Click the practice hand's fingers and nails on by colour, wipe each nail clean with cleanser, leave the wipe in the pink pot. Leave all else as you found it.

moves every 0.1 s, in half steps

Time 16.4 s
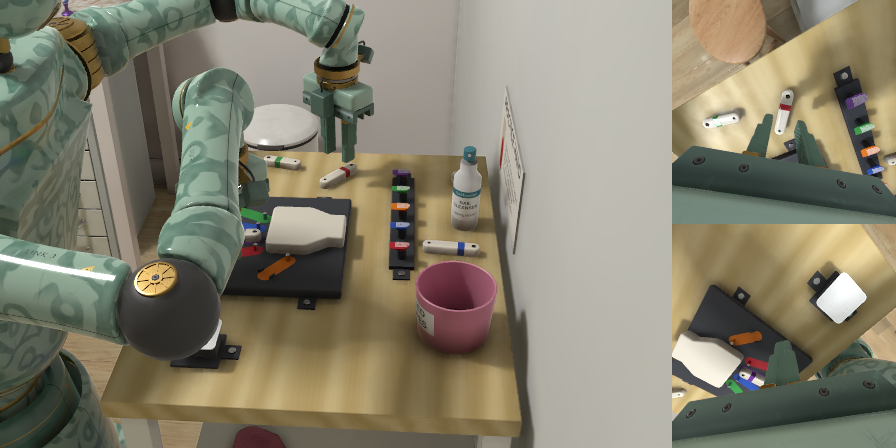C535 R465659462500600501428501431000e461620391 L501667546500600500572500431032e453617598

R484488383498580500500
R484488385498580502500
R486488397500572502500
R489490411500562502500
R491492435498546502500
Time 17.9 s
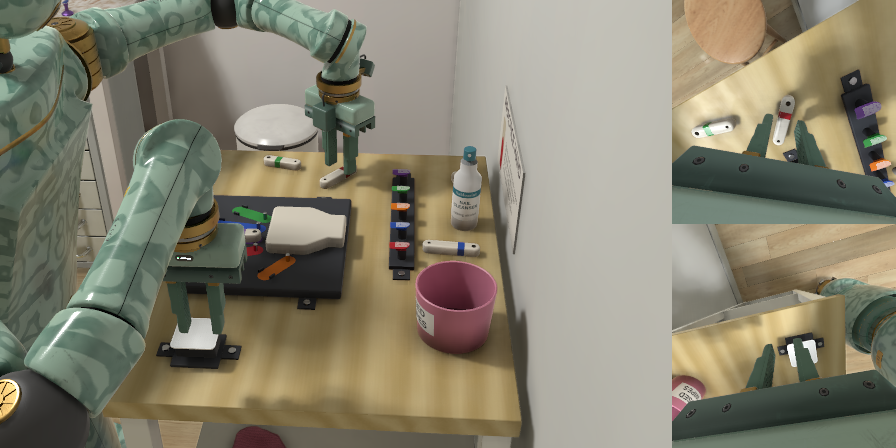C535 R462656427500600500400500508027e439623362 L502673546500600500573500431032e453621598

L498522500
hold
L498502500500500498478
hold
hold
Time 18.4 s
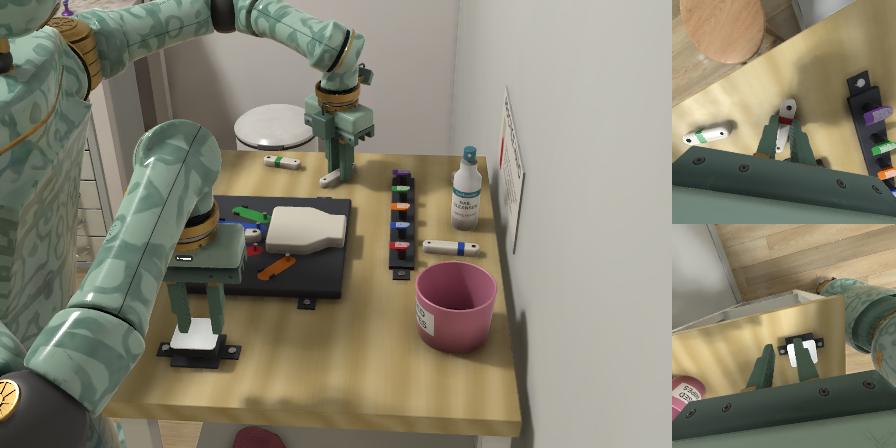C535 R461656427500600500400500508027e439623362 L502677546501600500573500431017e452623599

hold
L500494500
L500478500500500500493
L497458496
L487442482500504500500
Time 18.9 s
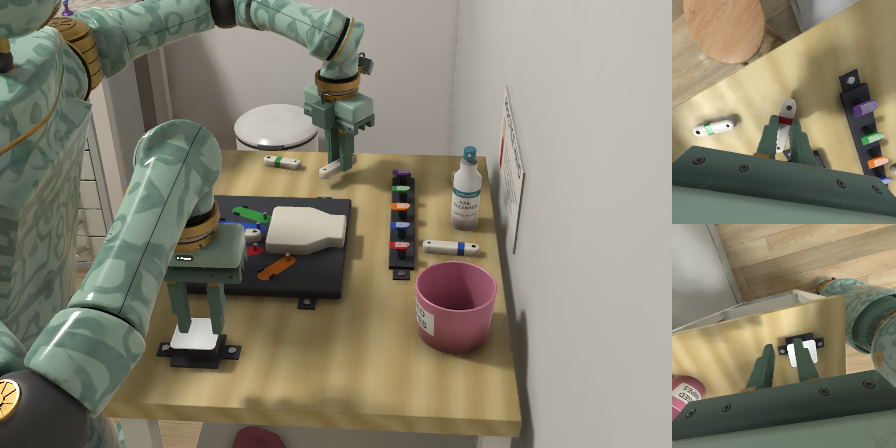C535 R462656427500600500400500508027e439623362 L501670546501600500573499431017e452620599

L473436464502510502500
L455458439502518502500
L441482415500526500500e525476469
L435496408498528500500
L433500408498528502500
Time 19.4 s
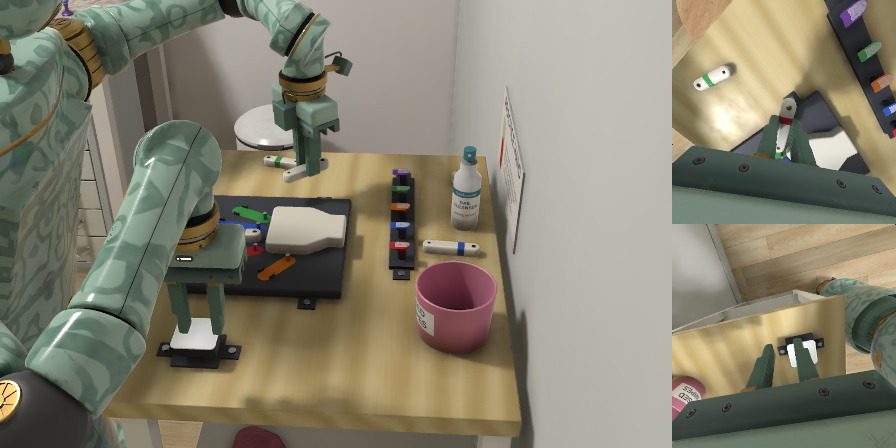C535 R461656427500600500400500508027e440623362 L490663527501600500559500419017e458613592

L433500406498528502500
L435500404500528500500
L435500404500528500500
L435500408498526500500
L441504415498524500500
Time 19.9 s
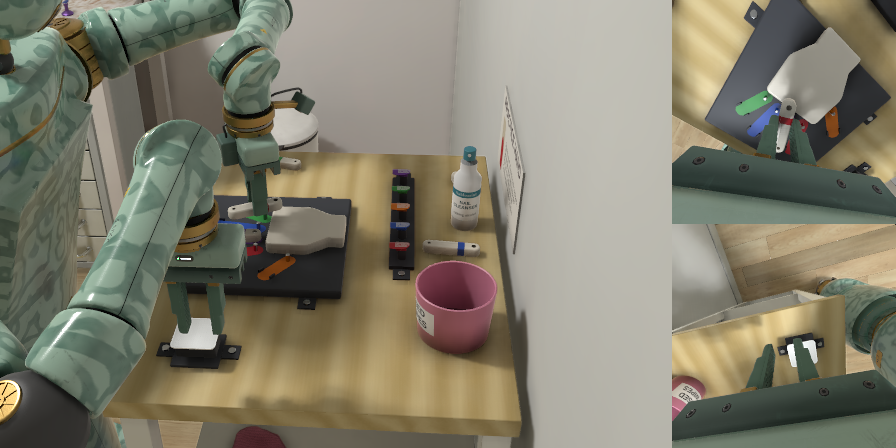C535 R461656427500600500400500508027e440623362 L471663498501600501533500406017e469609572

L451510427498522500500
L467516453498514502500
L481520475498506502500
L492512489498502500500
hold
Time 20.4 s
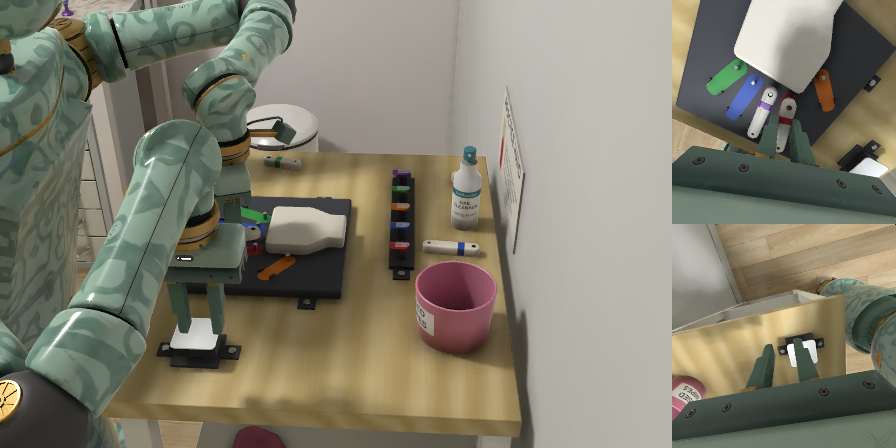C535 R462656427500600500400500508027e440623362 L465667489500600500525500403017e473611560

hold
hold
L500508500
L500514498
L500514498
L500510500
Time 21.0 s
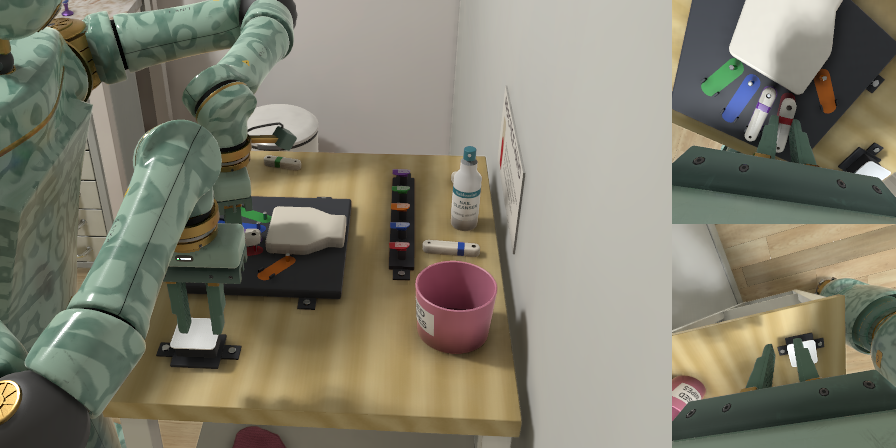C535 R462656427500600500400500508027e440623362 L465669488500600500525500403017e474613560

L500510500
L498512500
L498516500
L498516500
L498508500
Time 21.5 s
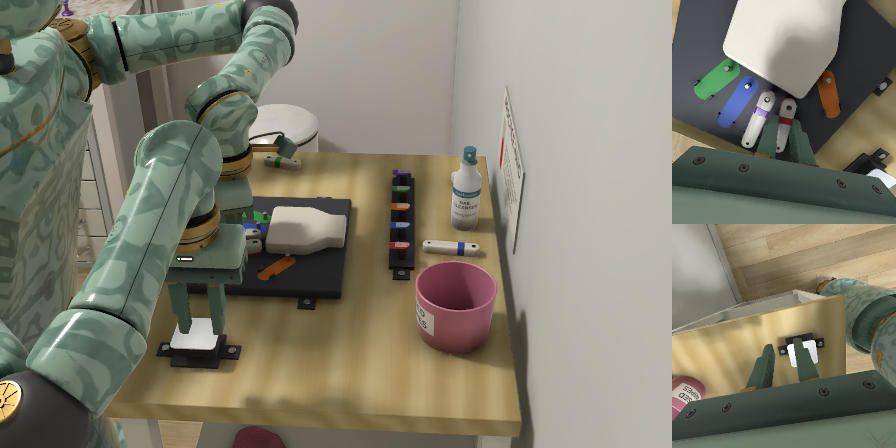C535 R462656427500600500400500508027e440623362 L466672489501600500525500403017e474615560

L498504500500500500510
L498504500500500502505
hold
hold
L498494500
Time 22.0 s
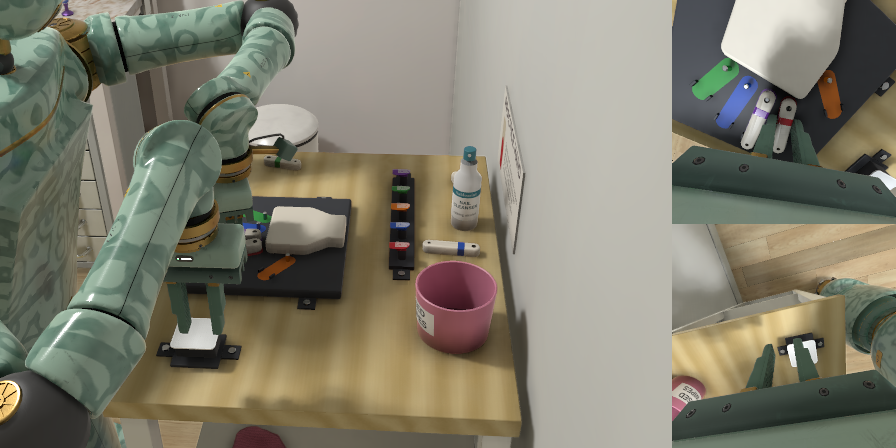C535 R461656427500600500400500508027e440623362 L465673489500600500525500403022e474616560

L502478502
L511462502
L521468504
L528484507
L521494504
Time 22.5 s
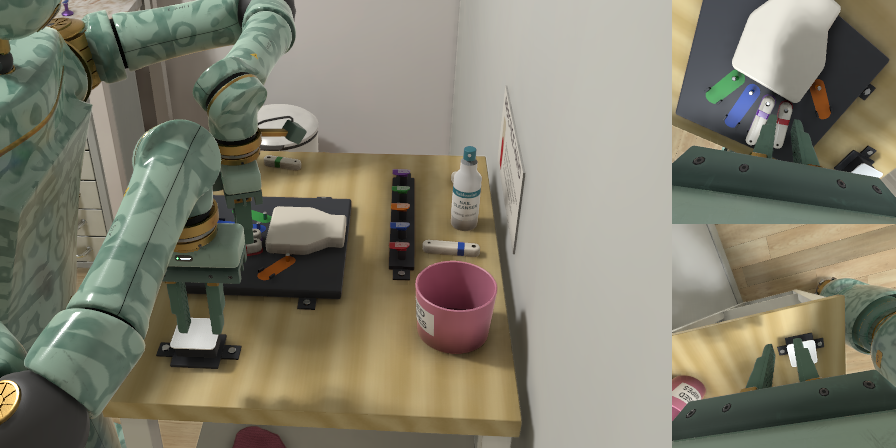C535 R461656427500600500400500508027e440623362 L470667490500600500525500403022e473612561

hold
hold
L498498500500500498478
hold
hold
